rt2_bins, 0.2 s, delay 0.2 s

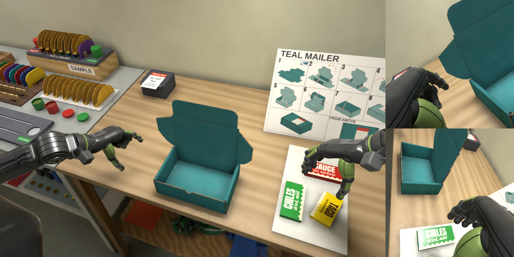R 520 -316 1035, -18 7 -98, 58 81 -4, 75, tips 15 1 125, 21 91 125, 4 91 125, -13 92 122, -28 93 108. L 493 205 975, 25 -32 -91, -93 19 -32, 59, tips 15 4 124, 15 -97 125, 6 -44 74, -10 -40 66, -22 -39 60. Base. Camera 80 -206 1580, 65 31 -69, 37 -93 -7

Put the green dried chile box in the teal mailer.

0 134 135 110 126 119 155 81 128 131 128 128 128 128 128 128 128 128 128 128 128 128 128 128 128 128 128 128 128 99 128 128 128 128 128 128 128 128 128 128 128 128 128 128 128 128 128 128
